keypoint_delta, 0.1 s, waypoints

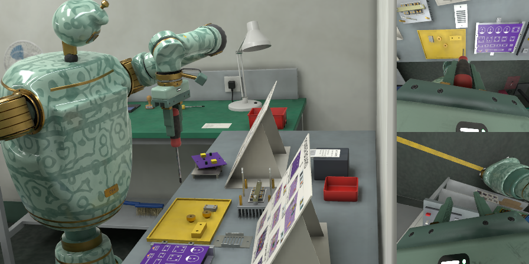R -526 535 1160, 0 100 1, -27 -1 96, 50. L -98 434 1493, 0 100 1, -49 1 -87, 29. Base. Camera 754, -2 29 96, 100 8 0

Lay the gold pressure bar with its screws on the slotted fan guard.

R500500500501500500499500500 L501500500504499509495499492 B498515531
